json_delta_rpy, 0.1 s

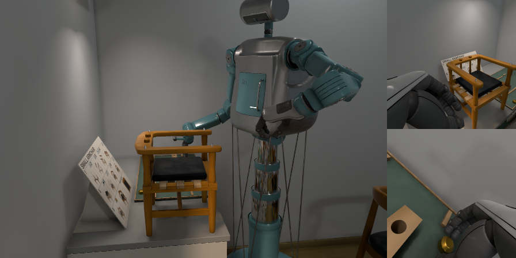R 190 -544 783, 0 0 -100, -37 -93 0, 35, tips 15 22 124, 24 72 125, 7 72 125. L 404 493 1174, -29 -53 -80, -83 55 -7, 8, tips 15 -35 124, 24 -58 125, 6 -59 125. Base. Camera 996 1182 1387, -44 -87 -22, -89 45 -1

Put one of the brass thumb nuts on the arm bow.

{"right": {"grip": 0.25, "thumb": {"thumb_x": 0.1, "thumb_y": 1.0, "thumb_z": 0.0}, "index": {"index_x": 0.0, "index_y": -1.2, "index_z": 0.0}, "middle": {"middle_x": 0.0, "middle_y": -1.3, "middle_z": 0.0}}, "left": {"grip": 0.09}}
